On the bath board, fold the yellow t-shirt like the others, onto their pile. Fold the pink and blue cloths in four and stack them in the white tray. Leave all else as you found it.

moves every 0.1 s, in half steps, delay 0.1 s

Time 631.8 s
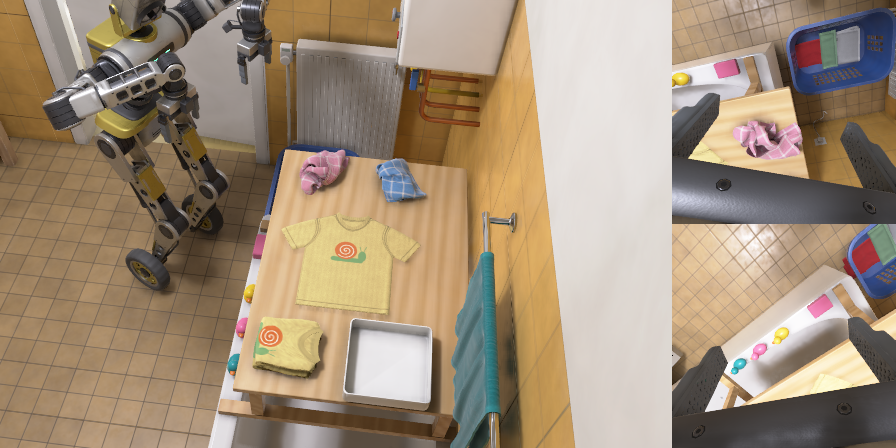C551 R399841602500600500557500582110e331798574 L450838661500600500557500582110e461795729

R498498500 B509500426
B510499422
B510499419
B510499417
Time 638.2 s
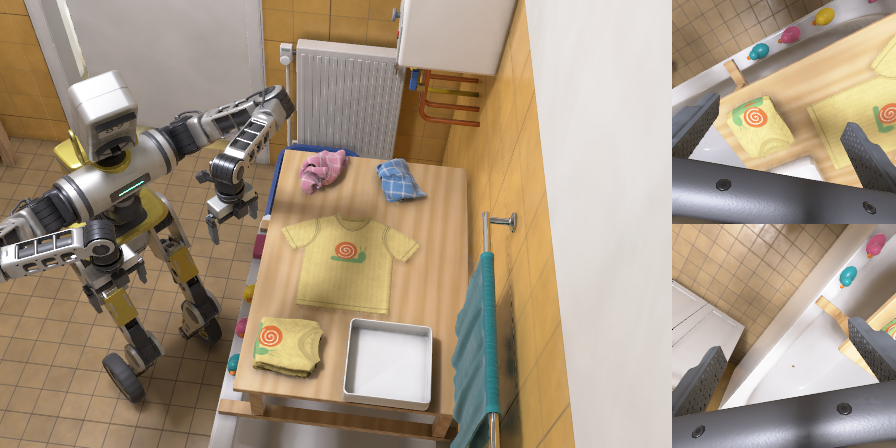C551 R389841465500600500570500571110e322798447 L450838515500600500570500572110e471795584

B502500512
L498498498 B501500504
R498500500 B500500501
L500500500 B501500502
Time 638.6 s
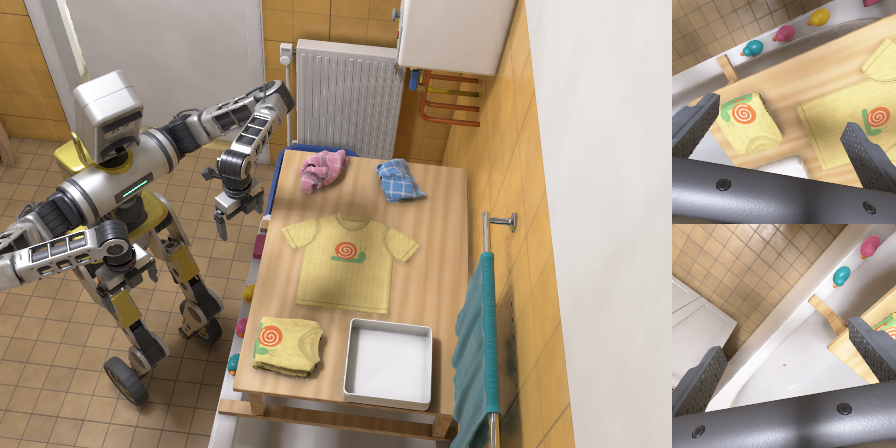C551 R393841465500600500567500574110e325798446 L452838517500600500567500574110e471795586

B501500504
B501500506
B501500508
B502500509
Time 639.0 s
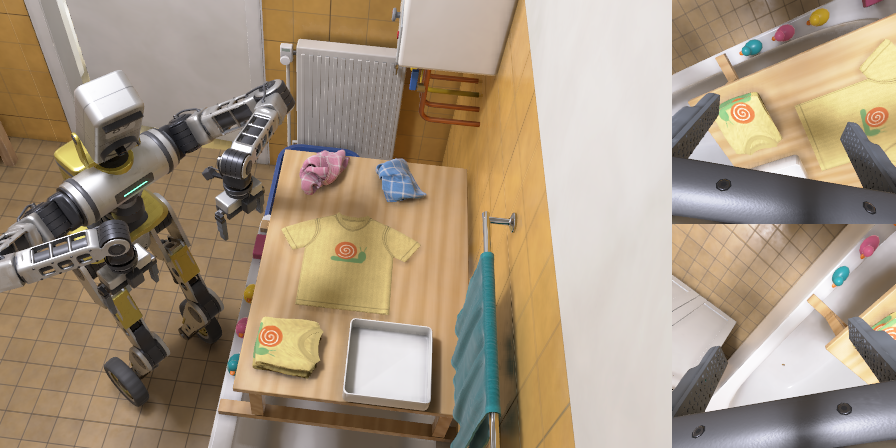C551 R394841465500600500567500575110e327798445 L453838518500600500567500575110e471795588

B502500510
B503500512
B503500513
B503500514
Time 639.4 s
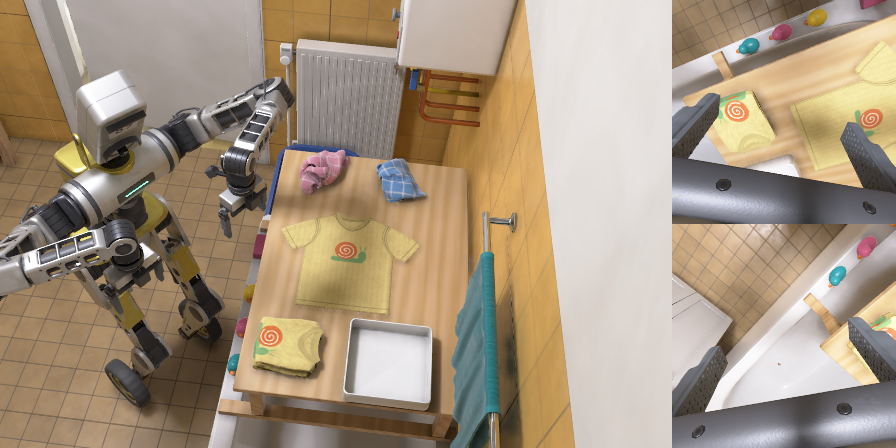C551 R399841466500600500564500577110e332798443 L455838521500600500564500577110e470795591

B503500514
B503500515
B503500516
B503500517
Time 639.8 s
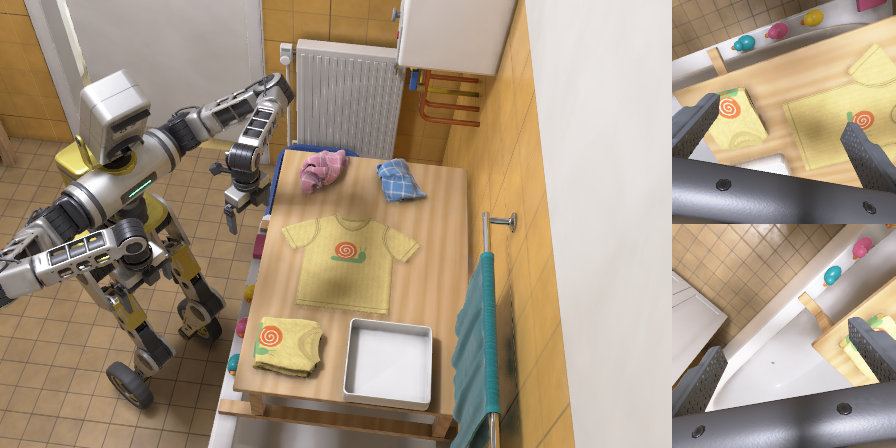C551 R403841467500600500561500579110e338798441 L457838524500600500561500580110e470795595

B504500518
B504500518
B504500518
B504500518
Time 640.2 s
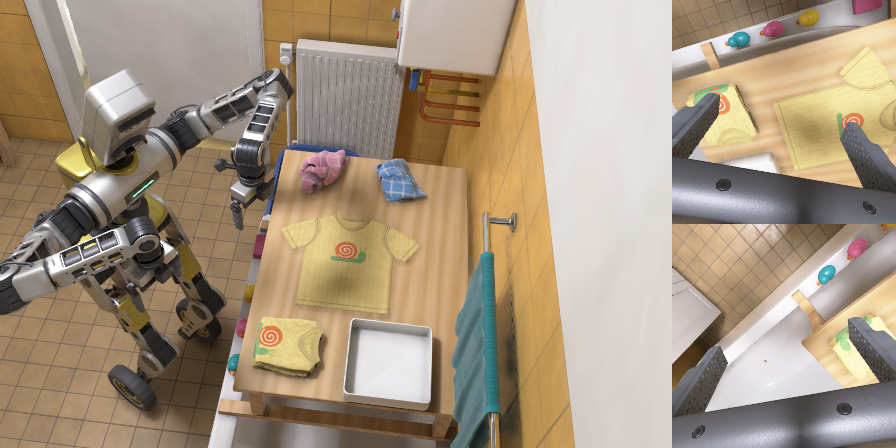C551 R410841468500600500556500583110e346798439 L460838528500600500556500583110e469795599

B504500518
B503500517
B503501517
B503501517
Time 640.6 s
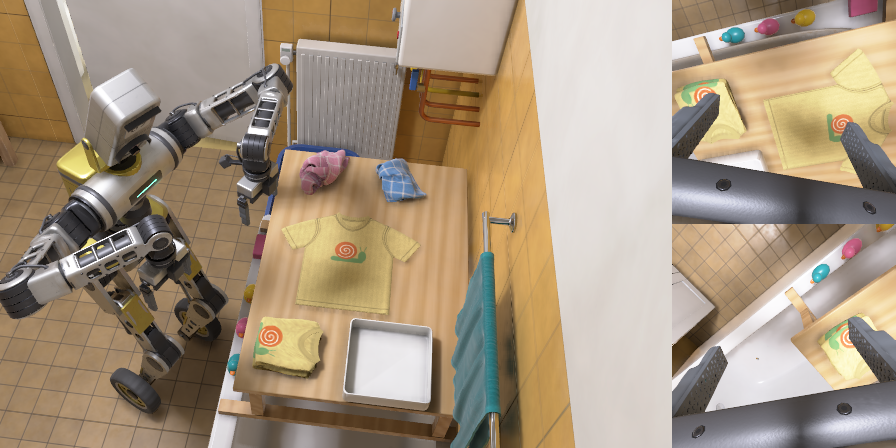C551 R416841470500600500551500586110e353798438 L463838533500600500551500586110e468795604

B504500516
B504499515
B503500515
B502500514
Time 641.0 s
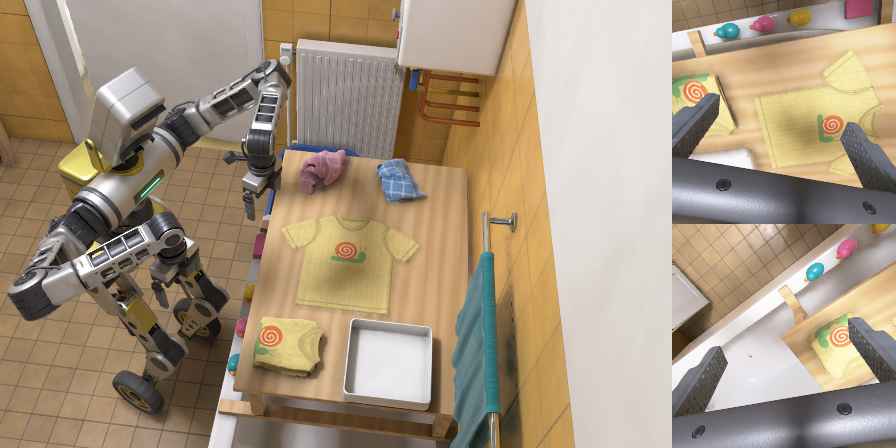C551 R421841471500600500548500588110e360798436 L466838536500600500548500588110e467795608

B502500513
B503500511
B503500510
B502500509
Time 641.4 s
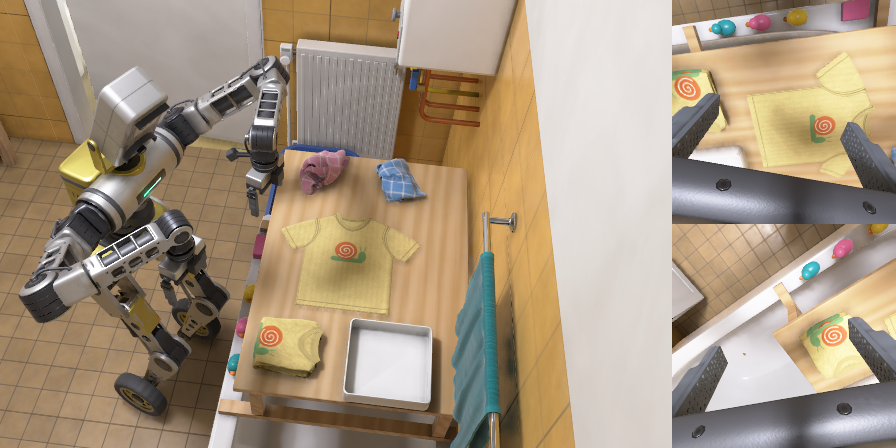C551 R426841473500600500544500590110e365798436 L467838540500600500544500590110e466795611

B501500508
B501500506
B501500504
B501500502
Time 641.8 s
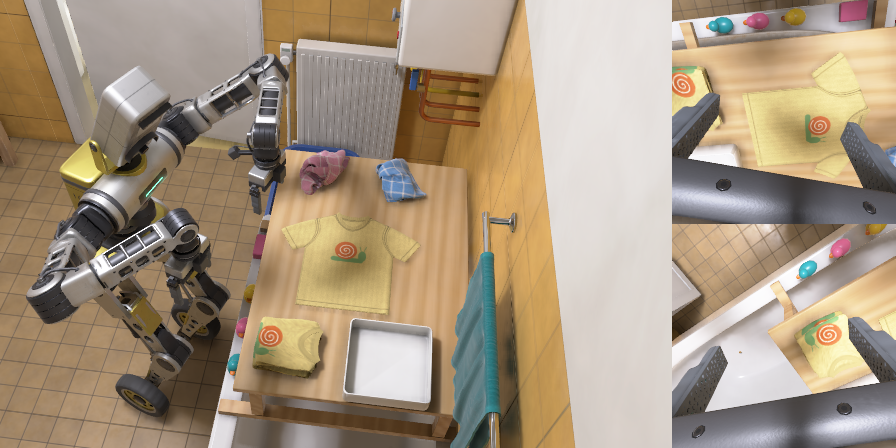C551 R427841474500600500543500590110e368798435 L468838541500600500543500591110e466795613

hold
hold
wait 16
B500500506
B500500520
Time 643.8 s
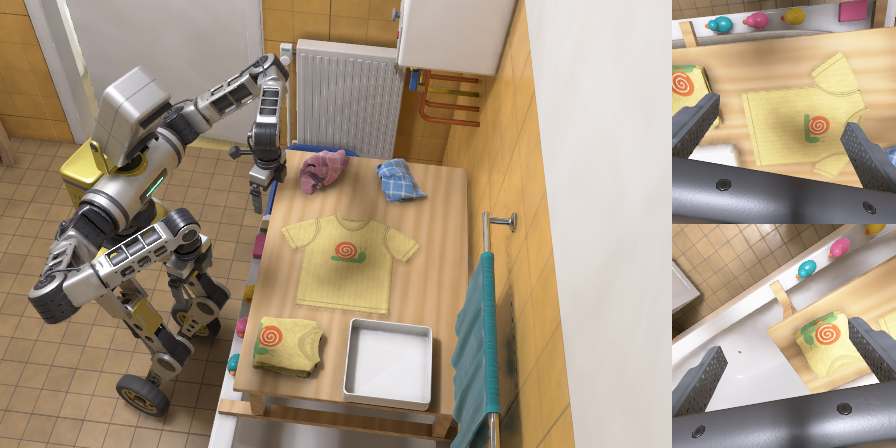C551 R428841474500600500542500591110e369798435 L468838542500600500542500591110e465795613

B500500536
R502500502 B500500550
R502500502 L500500504 B500500561
B500500568
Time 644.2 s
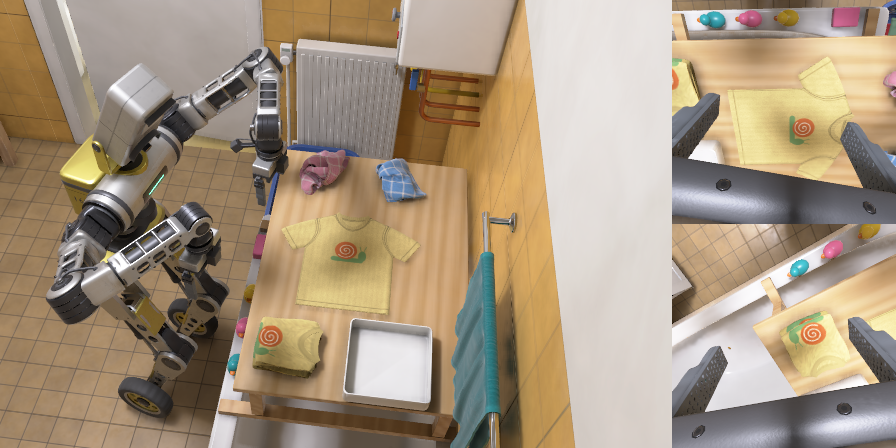C551 R437841482500600500531500595110e385798437 L469838553500600500531500595110e456795626

L500500502 B500500571
B500500569
R500500500 B500500563
B500500553
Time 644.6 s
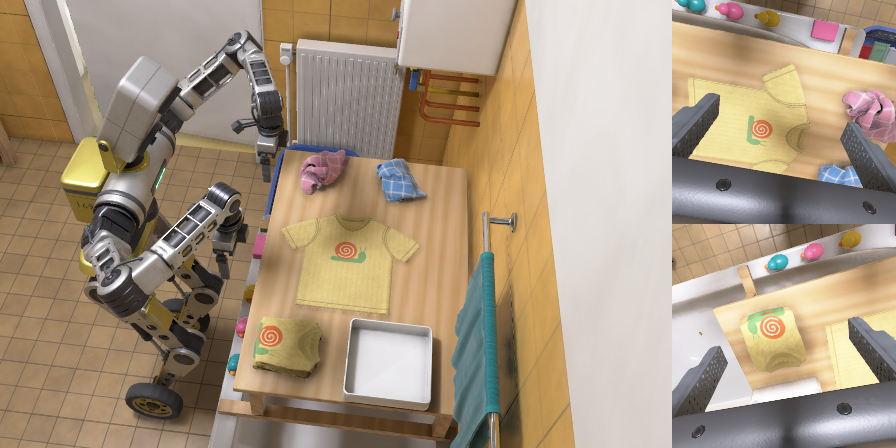C551 R451841498500600500511500599110e409798443 L467838575500600500511500599110e440795643

B500500540
L500500498 B500500524
R498500498
L500500496
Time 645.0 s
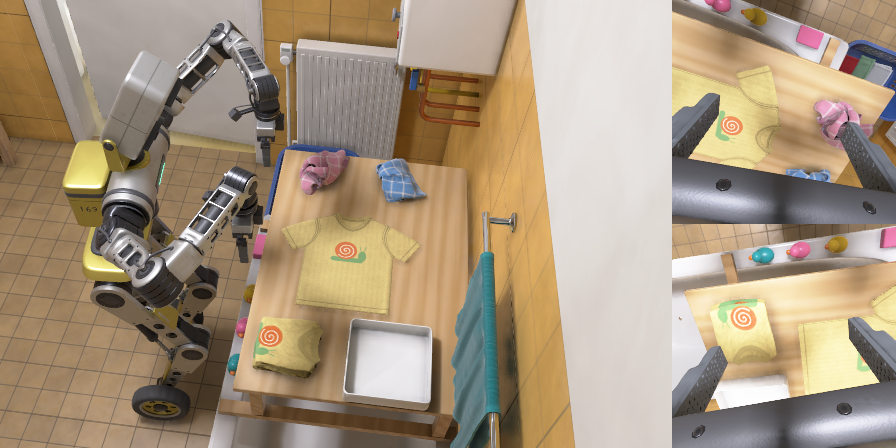C551 R456841507500600500501500600110e418798446 L465838585500600500501500600110e433795648

hold
hold
R500500500
hold
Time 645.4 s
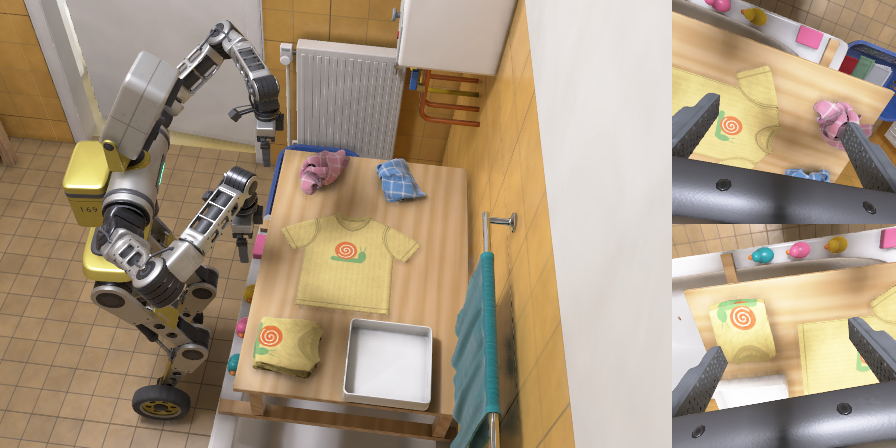C551 R456841506500600500501500600110e418798446 L465838584500600500501500600110e433795648

hold
hold
R506508500500508500460 L506510500500494500460
R514520501500516500460 L514520501500486500460
R524532503500524500460 L524532501500478500460
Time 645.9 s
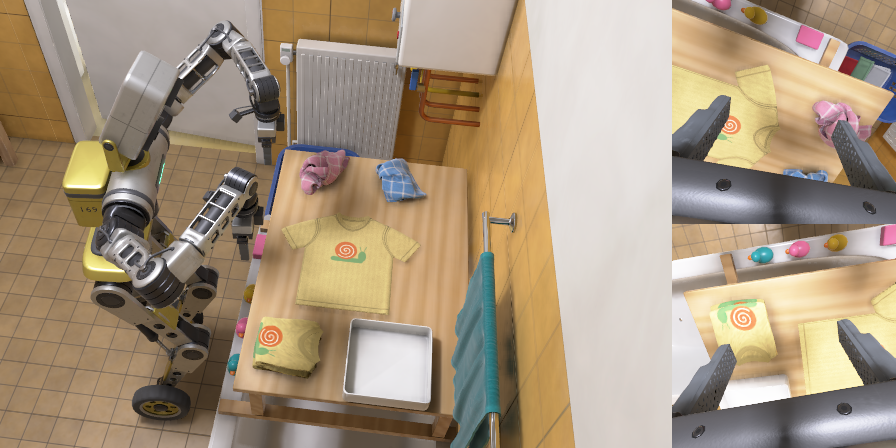C551 R457843506500600500507500600070e419799446 L466840584500600500496500600070e434795648

R530540504500530500480 L530540502500472500480
R532542506500534500500 L532546502500470500500
R532542506500534500500 L532546502500470500500
R534542504500534500500 L532544502500470500500
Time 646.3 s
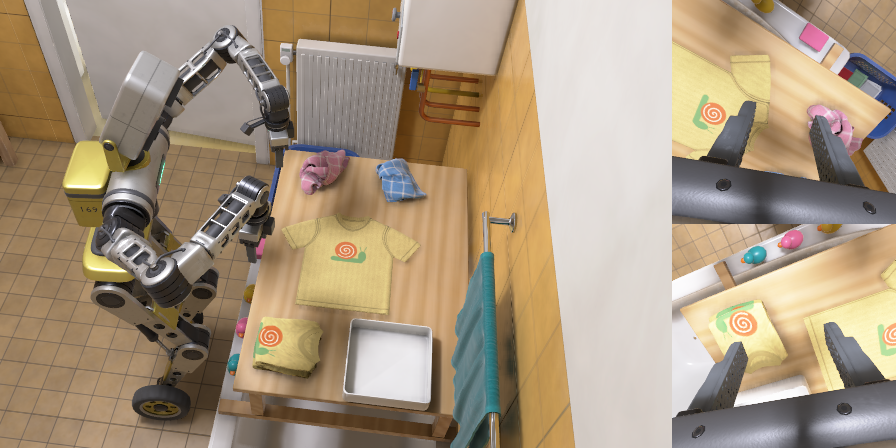C551 R465853507500600500533500594050e423801448 L474851584500600500472500596050e437799647

R534544504500534500500e517504513 L532544502500470500500
R532542504500534500500 L532544502500470500500
R532542504500534498500 L532544504500470498500e510510493
R532542504500534498500 L532544502500470498500e513510491
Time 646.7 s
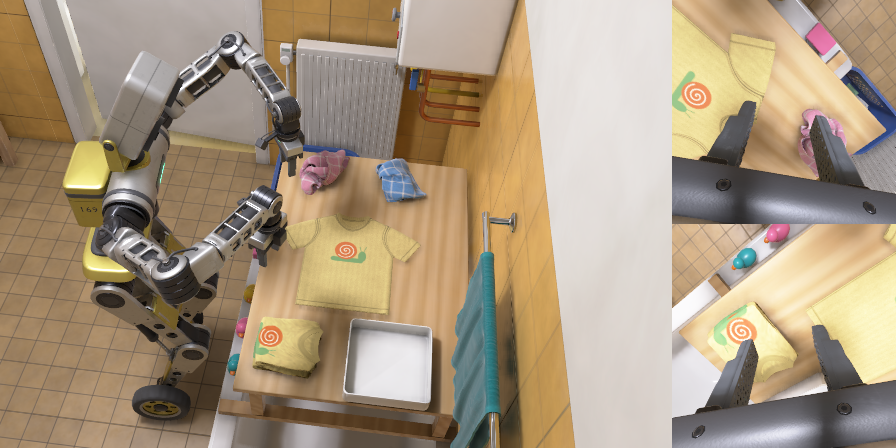C551 R471861508500600500553500585050e427802451 L480859585500600500454500589050e440802645

R532542504500536500500 L532544502500470500500e515514489
R532542504500534500500 L532546502500470500500e515516487
R532544504500534500500 L532544502500470500500
R532542504500534498500 L532544502500470498500
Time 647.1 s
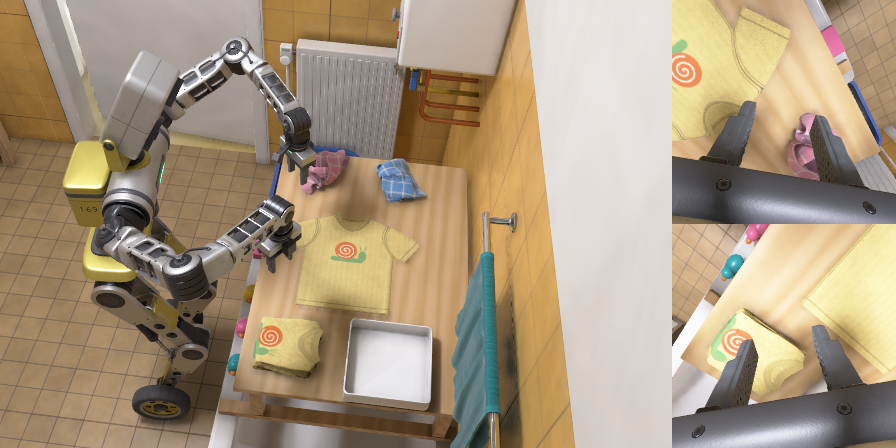C551 R478870508499600500573501568050e432804454 L487869585499600500435499576050e443805642

R532542504500534498500 L532544502500470498500
R532542506500534500500 L532544502500470500500
R534542506500534500500 L532544502500470500500
R532542504500534500500 L532544502500470500500
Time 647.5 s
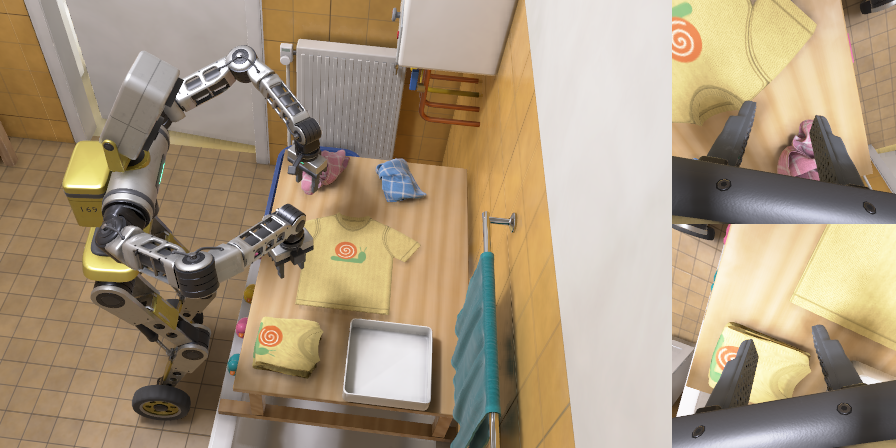C551 R485879509499600500588501547050e437808459 L493878585500600501420499560050e447810638

R532542504500534498500 L532544502498470500500
R532542504500534498500 L532544502500470498500
R532542504500534500500e521516525 L532546504500470498500
R532544504500534500500e520516527 L532544502500470500500
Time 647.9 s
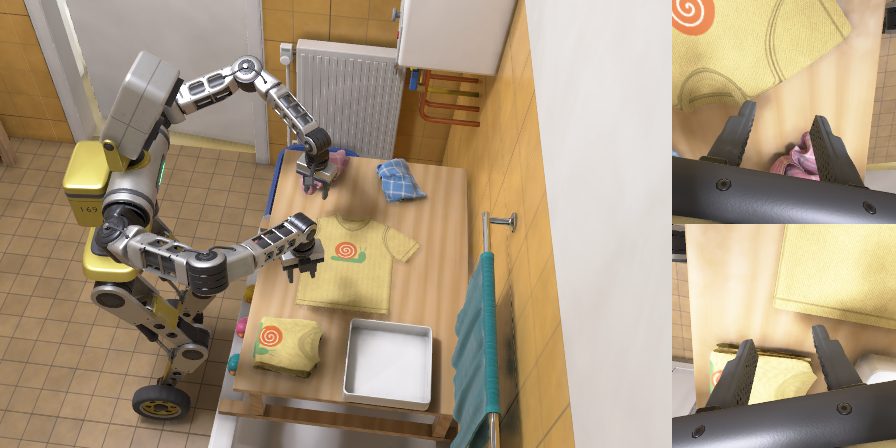C551 R492888510500600500597500523050e441812463 L500888586500600500408500540050e450816634

R532542506500534500500 L532544502500470500500
R532542504500534498500 L532544502500470498500
R532542504500534498500 L530544502500472498500
R526534504500528500500 L526534502500478500500
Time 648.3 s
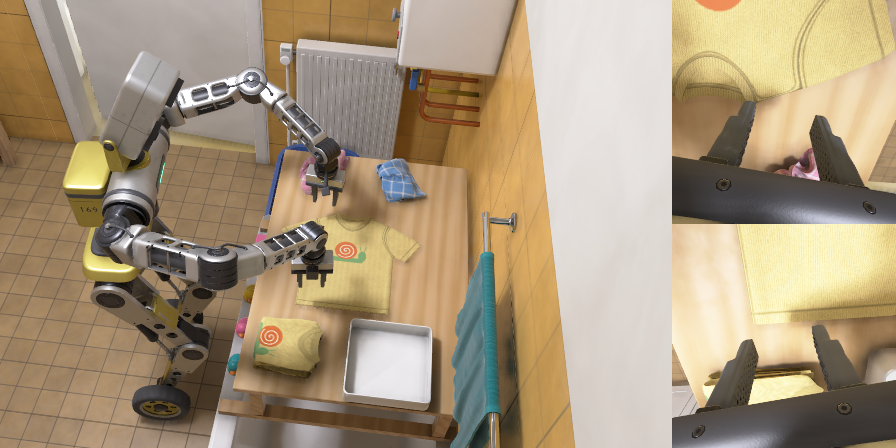C551 R499897511500600500600500498050e446817469 L507897586500600500402500519050e453822629

R518524501500518500500 L518524501500484500500
R510512501500510498500 L510512501500490500500
hold
L500500500
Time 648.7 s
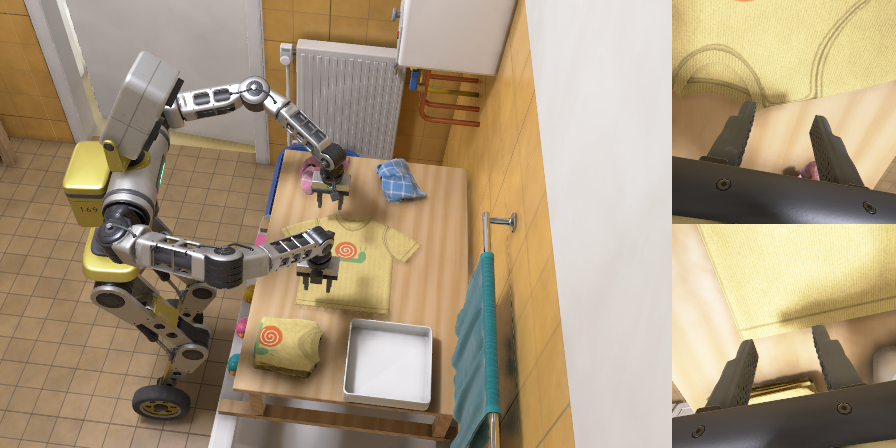C551 R501901511500600500599500488050e447819471 L510901586500600500401499511050e454825627

hold
R500500500 L500500500
R500508500 L500508498
R498518498 L500518496
R498530496 L500528494
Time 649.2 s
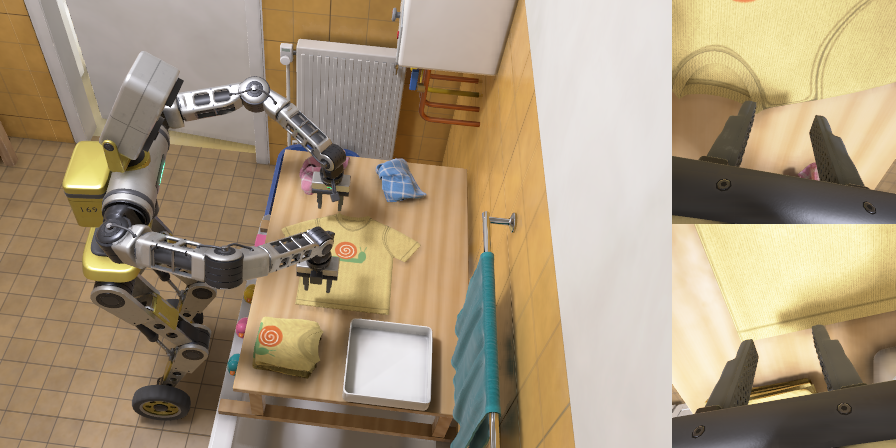C551 R501903511500600500599500489050e448820471 L510903586500600500401500511050e454826626

R500536496502500502500 L498536492
R500538498 L498540492500500498500
R500538498 L498540492
R498532498 L498532492e503512488
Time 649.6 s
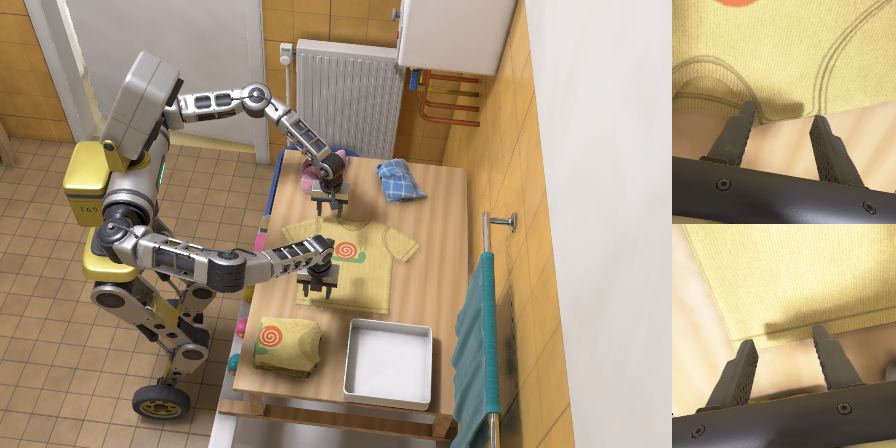C551 R501910510499600500599501489050e449825471 L509911584500600500401500511050e455831624

R500522498 L498522494
R500512498 L500512498
hold
hold
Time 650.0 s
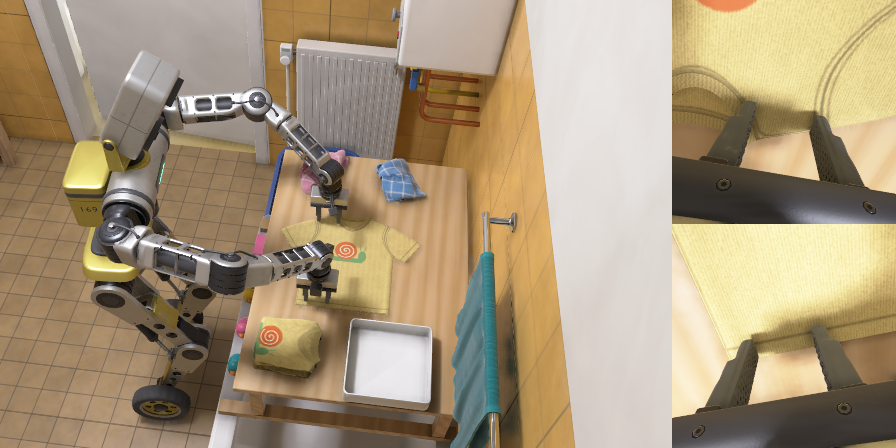C551 R501914510499600501599501489050e449827472 L509914584501600500401501511050e455832623

hold
R500500500
R500504500 L500502500
R500506500
R500506500 L500504500
R500506500
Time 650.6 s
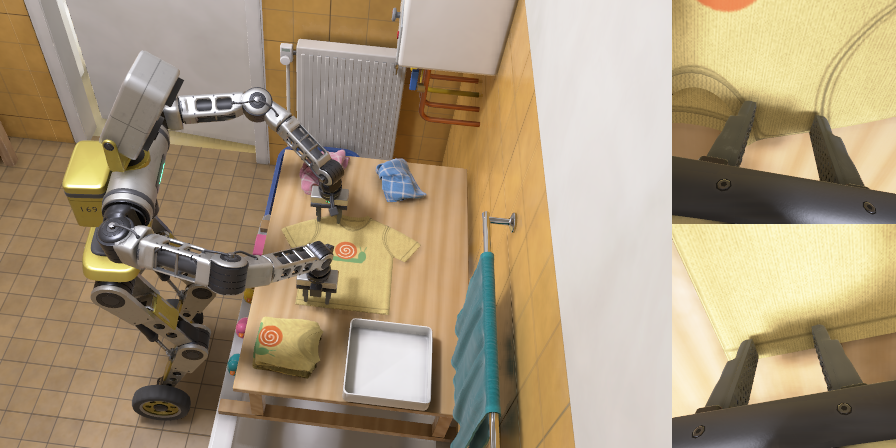C551 R501915510499600501599501489050e449827472 L509914584501600500401501511050e455832623

R500508500 L500502500
R500508500 L500502498
R500506500 L500504498
R500506500 L500504500
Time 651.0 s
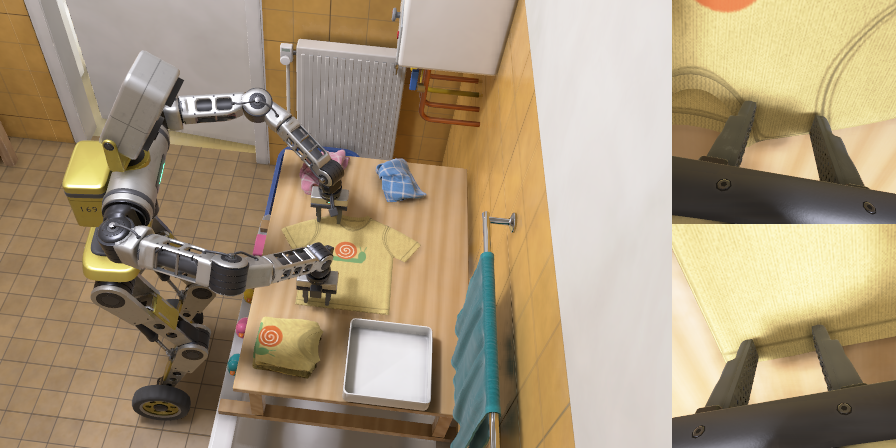C551 R501916510499600501599501489050e449828472 L509915583501600500401501511050e455832623

R500506500
R500506500
L500502500
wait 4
R500508500 L502504500
hold
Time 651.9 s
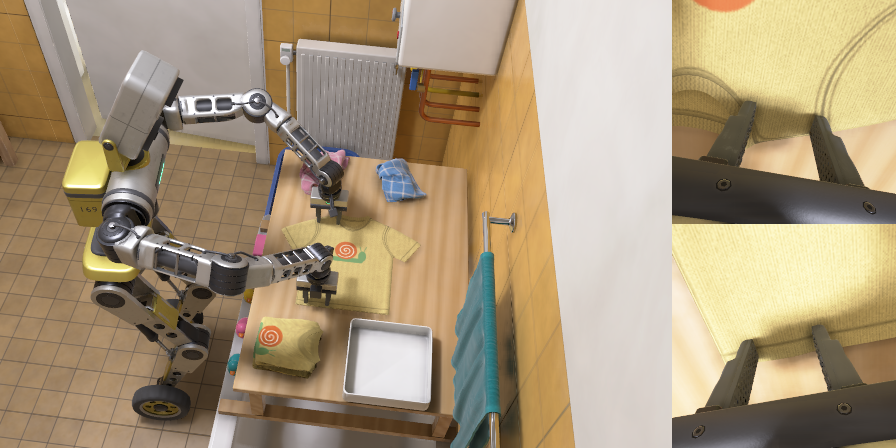C551 R501916510500600500599500489050e449828472 L509915584501600500401501511050e455833623

L500504500
L500504500
L500506500
hold
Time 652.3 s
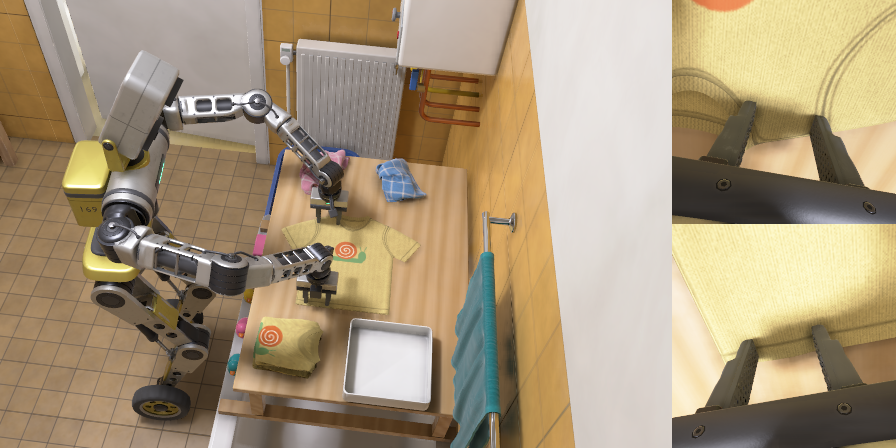C551 R501916510500600500599500489050e449828472 L509916584501600500401501511050e455833623

L502504500
L502504500
L500506500
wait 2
R500508500500498500492 L502506500500500500492
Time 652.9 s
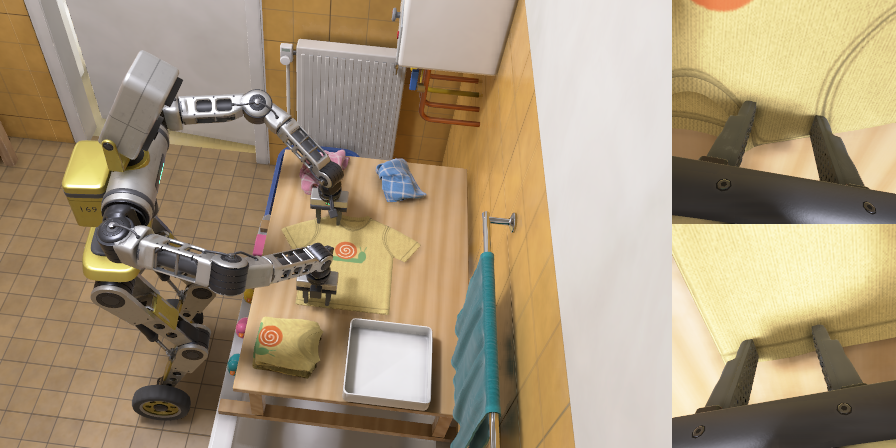C551 R501916510500600500599500489047e449828472 L509916583501600500401501511049e455834623

hold
R498508500500500502492 L500506500500500500492
hold
R498510500500500500492 L500508500500500500492
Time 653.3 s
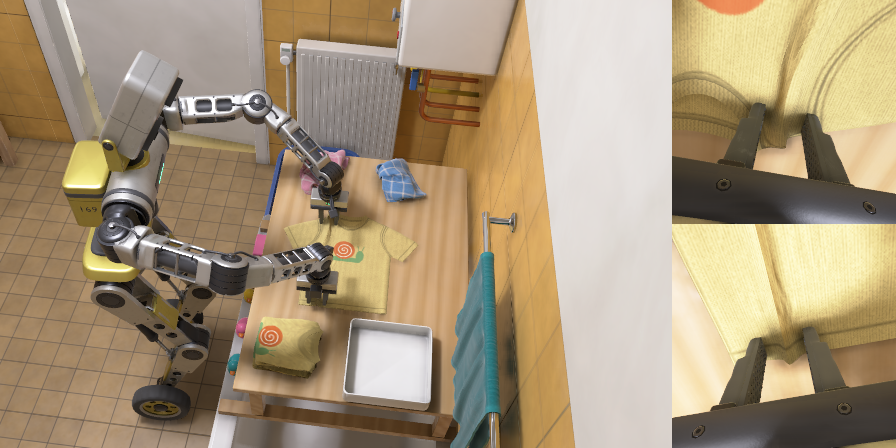C551 R501916510500600500599500489027e449828472 L509916583501600500401501511026e455834623

hold
R498508500500500502492 L500508500500500502492
hold
R500510498500500502492 L500508500500502500492
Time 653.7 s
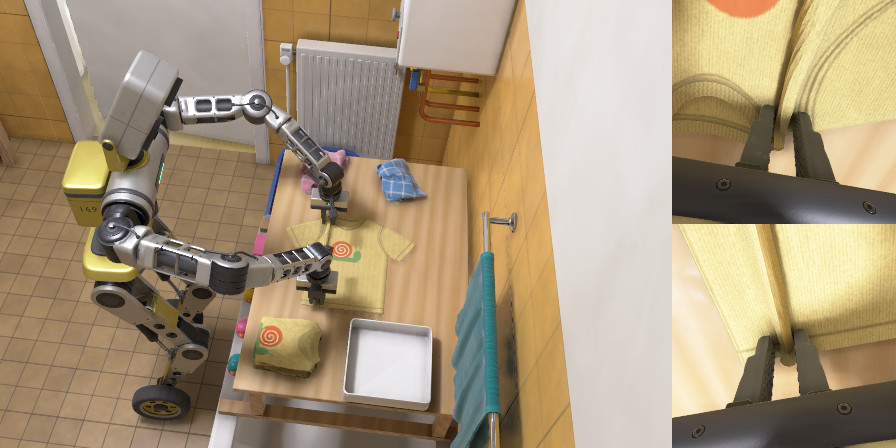C551 R501916510500600500599500489019e449828473 L509916583500600500401500511019e455834622

hold
R498510498500500500495 L498508500500500500495
hold
R498508498500500502497 L500508502502500502497
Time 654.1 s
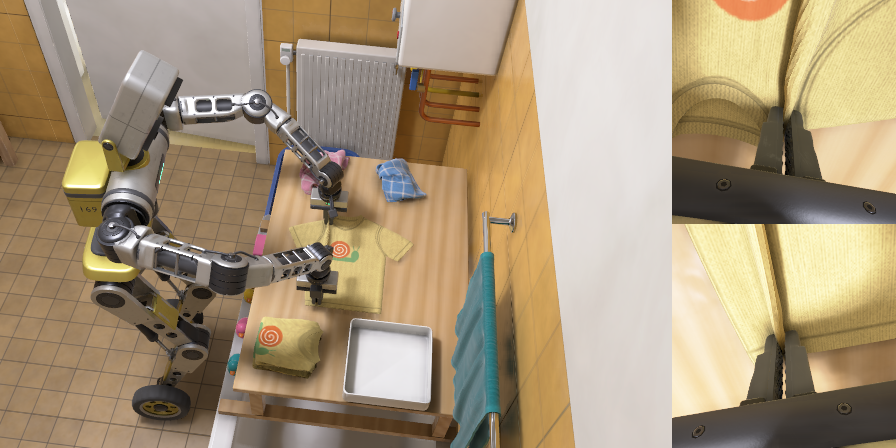C551 R501916510500600500599500489005e449828472 L509916583501600499401501511004e455834623

hold
R498510500
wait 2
L500510500
hold
R498508498
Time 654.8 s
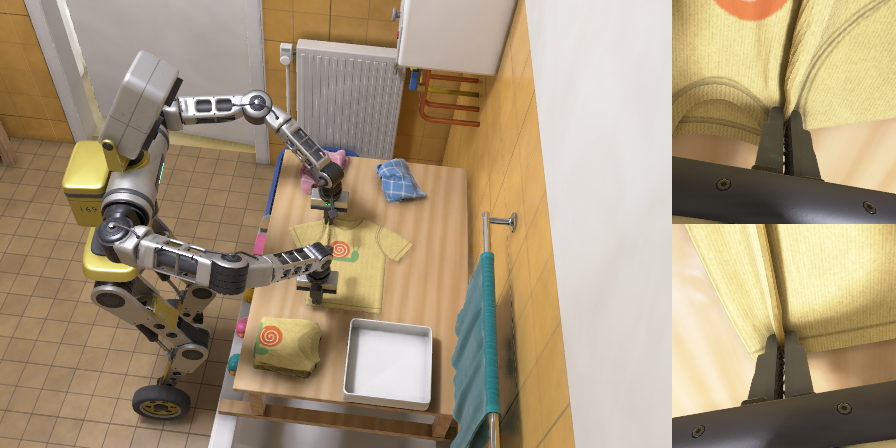C551 R501916510500600500599500490004e449828473 L509916583501600500401501511003e455834622

hold
R498510498
hold
L500508502
hold
hold
L500510502500500500500
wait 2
R498502498 L500502500
R500492498 L500492500
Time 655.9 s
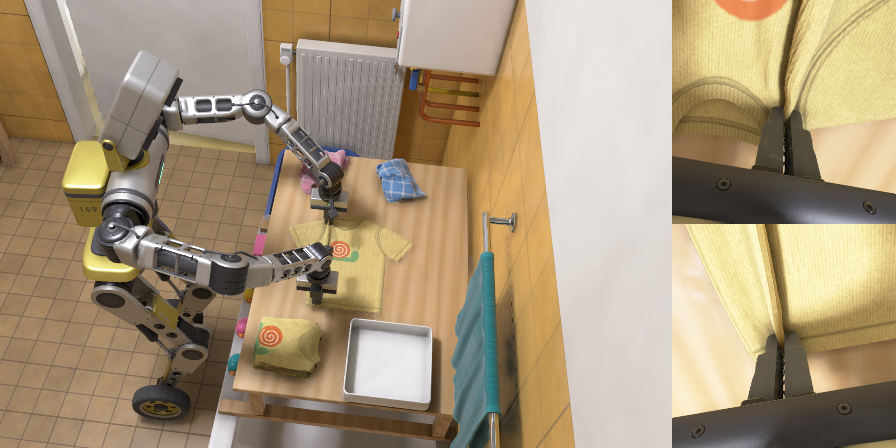C551 R501916510500600500599500490004e449828472 L509916583501600500401501511003e455834623

R500478498500502500500 L500478502
R502466500 L502466502
R502462500 L502462500
R502462500 L502462500
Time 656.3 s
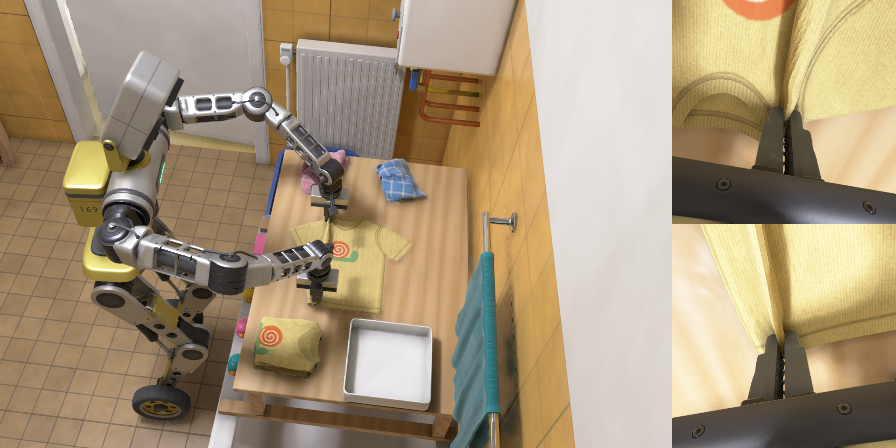C551 R501911510500600500599500489004e448825471 L510911583501600500401501511003e455830624

R500462500 L502462500500500502500
R500462500 L502460500
R502464498 L502462500
R502462498 L502464500
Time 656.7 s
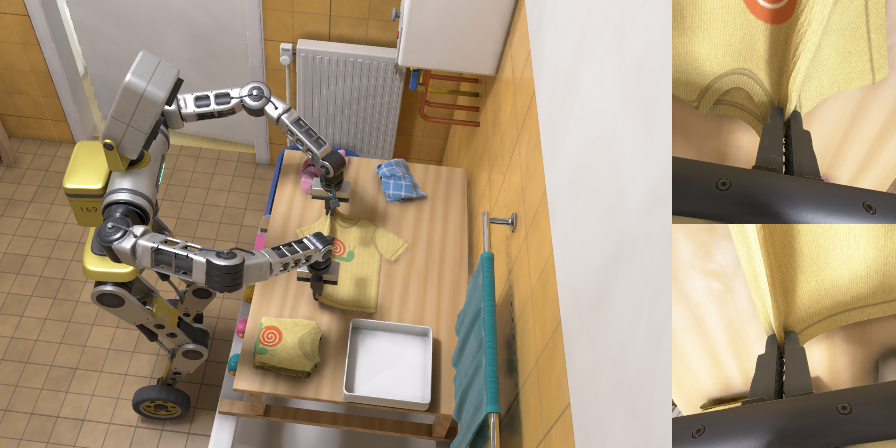C551 R501903510500600500599500489004e447821470 L510903583500600500401500512003e454826624

R502462500 L500464500
R502462500 L500462500
R502464500 L502462500
R502464498 L502464500
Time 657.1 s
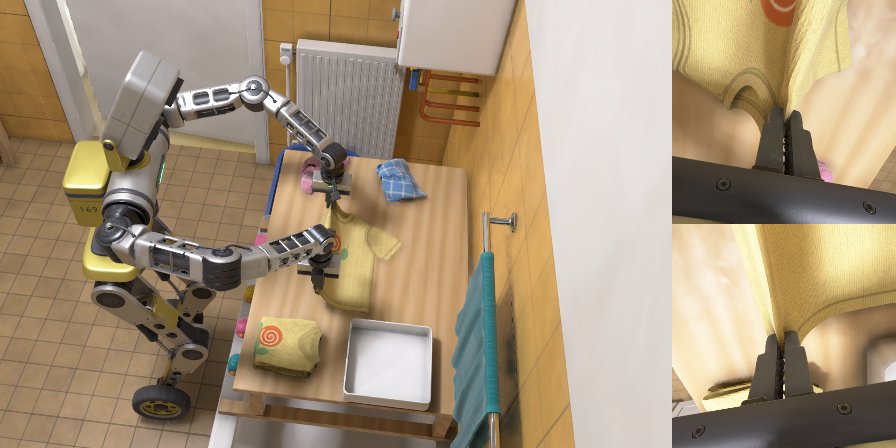C551 R502895510500600500599500489004e446817469 L510895583500600500401500512003e454822625

R502462500 L502462500
R502462500 L502462502
R502462500 L502462502
R502464498 L502466500
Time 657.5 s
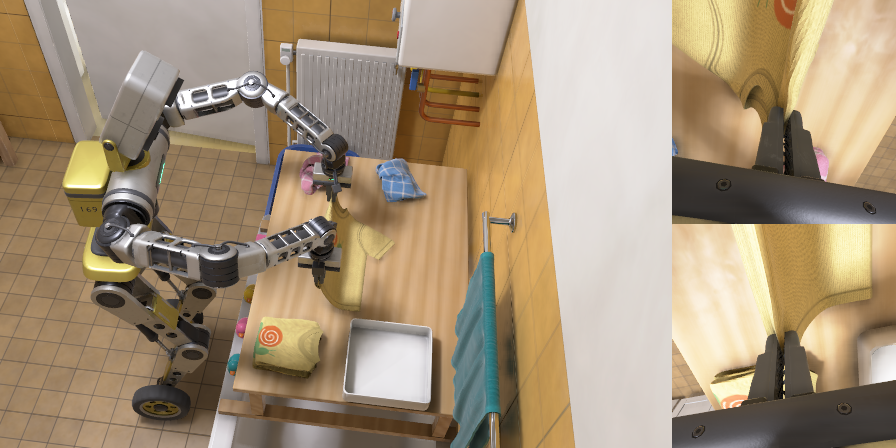C551 R502887510500600500599500489004e445814469 L511887584500600500401500511003e453818625

R502472498 L502472500
R500480500 L500478500502500502500
R500490500
hold
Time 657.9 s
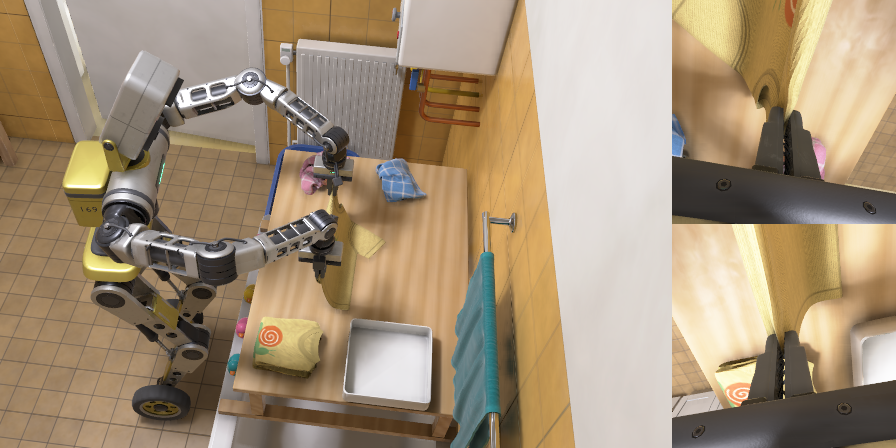C551 R502881510500600500599500489004e445812469 L511881584499600500401499511003e453816624

R500500500 L500500500
hold
hold
R500500500500502500500
Re500494504
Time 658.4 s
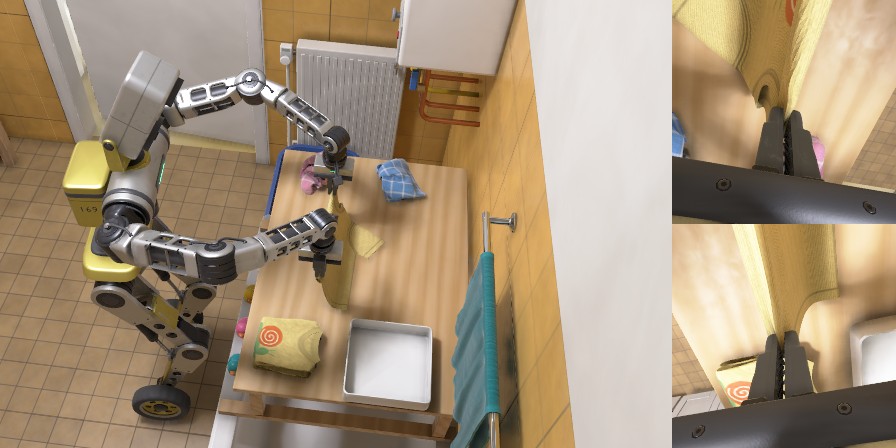C551 R502881510500600500599500488004e445812469 L511881584499600501401499512003e453816624

hold
R500500500
hold
hold
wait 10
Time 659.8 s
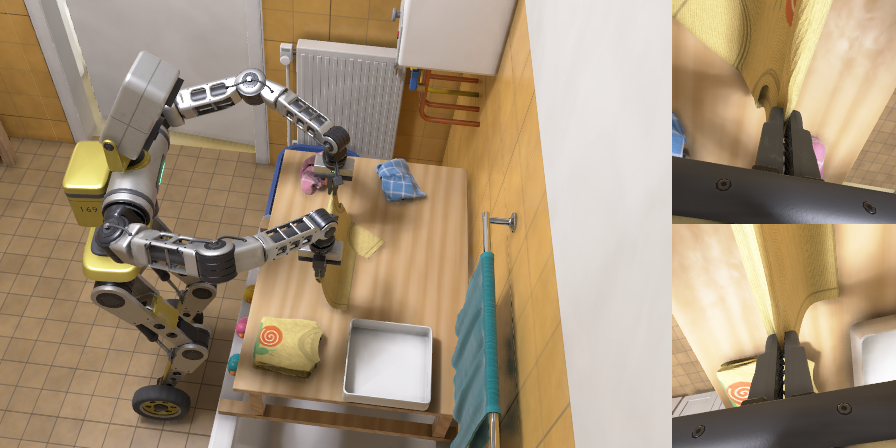C551 R502881510500600500599500488004e445811469 L511881584499600501401499512003e453816624

hold
R502500498498500494500 L504500500498500492500
R506500498497500486500 L506502500497500484500
R506500500497500476500 L506500500497500476500e484476533
R506502500496500468500 L506500500498498468500
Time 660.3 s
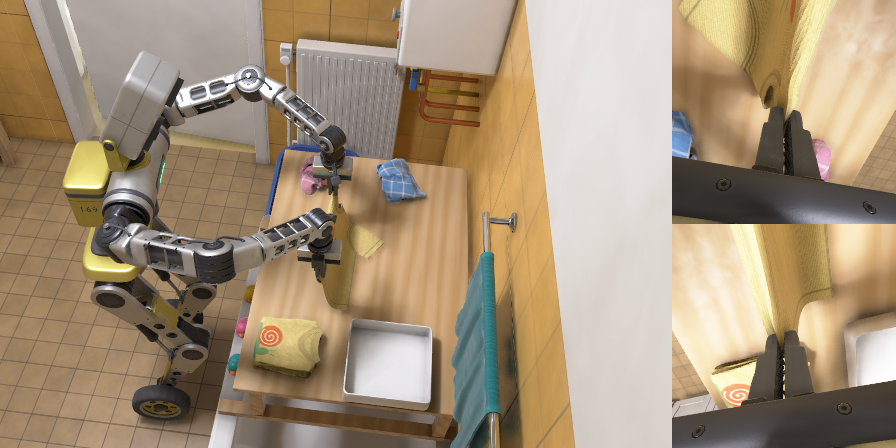C551 R503881510512599498598487488004e443809467 L512881584513599499401513511003e451814629

R504502498496500466500 L504502498496498466500
R500506500496500466500 L500504500496500466500
R496510502498500468500e484502471 L498510502496500468500
R492514502498500470500e488510473 L492514502496500470500
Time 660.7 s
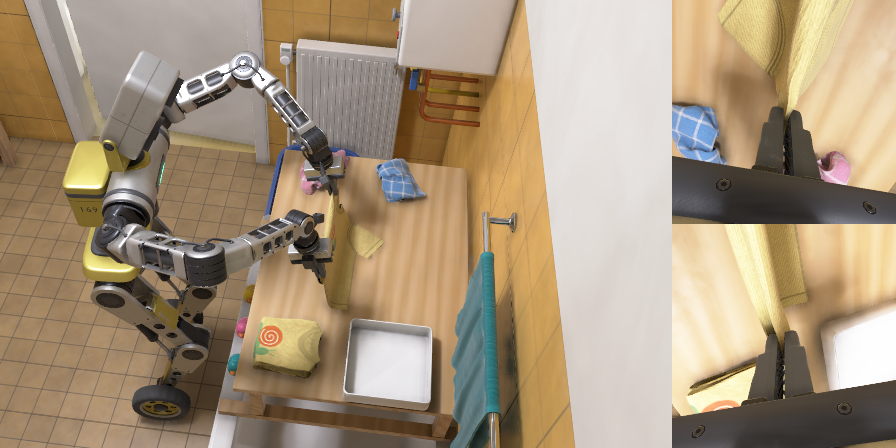C551 R503882510534594496593466489004e439807462 L512882584534594496407534510003e447809637

R484524501498500472500e491516475 L482524501498500472500e486498529
R478530503496500472500e493522478 L476530503498500472500e490512531
R474530502497500480500 L474532502497500480500e492516528
R474528502499500488500 L474528500499500490500
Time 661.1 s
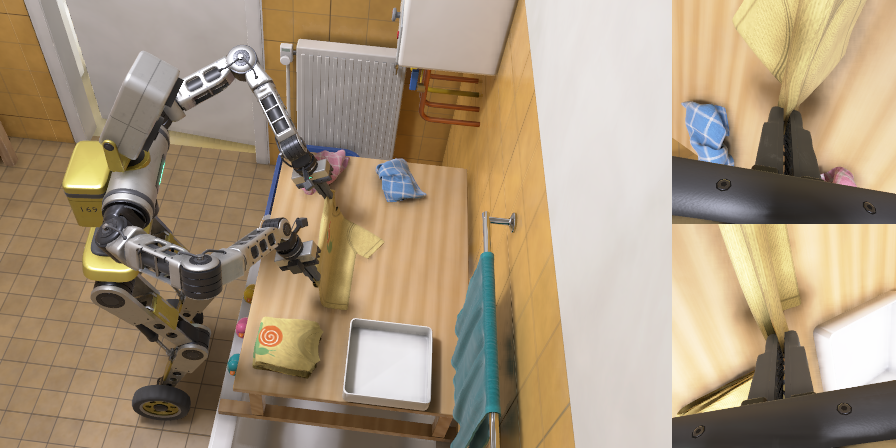C551 R499888510551586494586449490004e437811458 L507888584551586494415551509003e445811643

R474528502500500494500e501526488 L474526502500500494500
R472530502500500496500e501538484 L472528502500500496500e499524518
R472528502500500496500 L472530504498500496500e499536522
R472526502498500496500 L472528504498500496500e497532522
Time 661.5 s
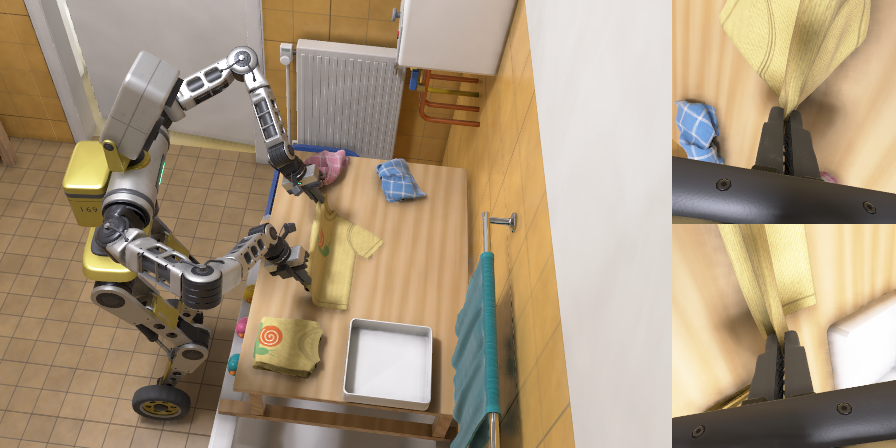C551 R493894511554584494583446490004e437817455 L501894584554584493416554509003e445815646

R470528502498500496500 L470526504500500494500e497522516
R468530502500500496500 L470528502e500518508
R468528502500500496500 L470530504500500496500e500518508
R470528502 L470528504
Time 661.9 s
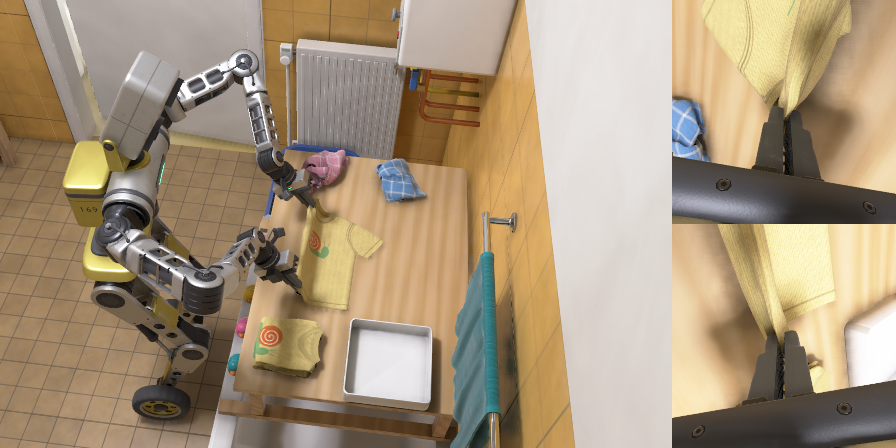C551 R486900512556582494582443490004e438820454 L495900585557582493418557509003e444820649

R470528502 L470528502
R470530502 L470530502
R470528502500500498500 L470528504
R468528504 L468528504
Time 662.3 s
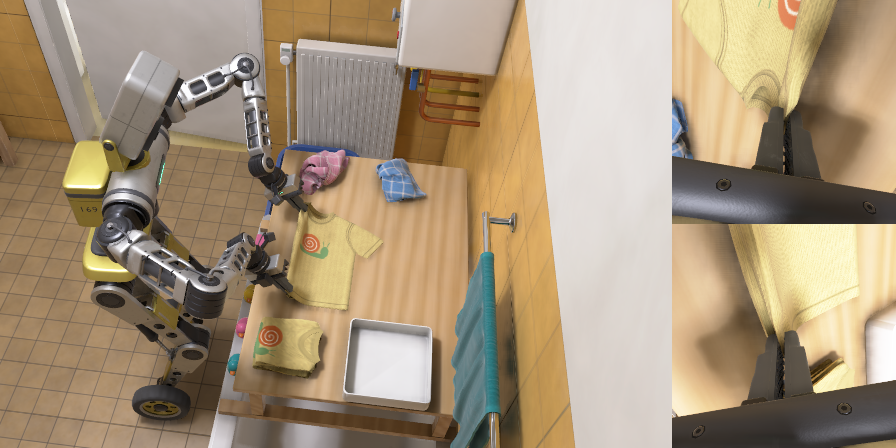C551 R479907513557582494581443490004e439825454 L487907586557582493419557509003e444824650

R466524504 L468524504
R466522504 L466522502
R464518504 L464518504
R464514502 L464516504e491534515
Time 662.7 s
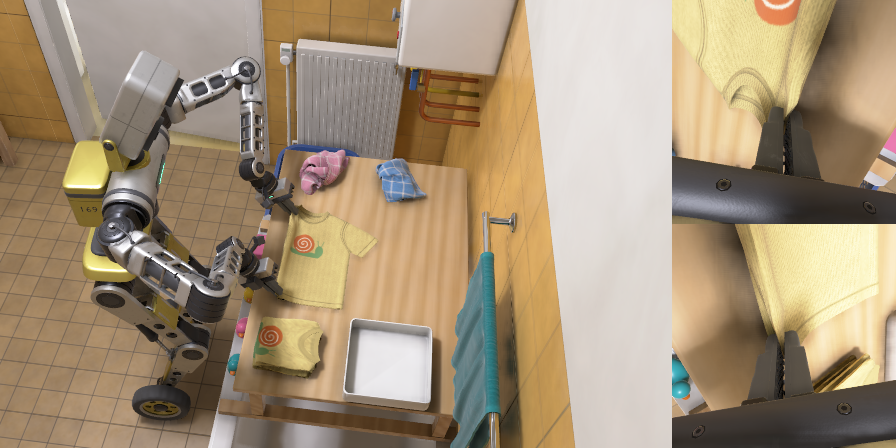C551 R471911514557582494581443490004e439829455 L480911587557582493419557509003e444828652

R468510502 L468510504
R478506503 L476506503
R488504501
hold
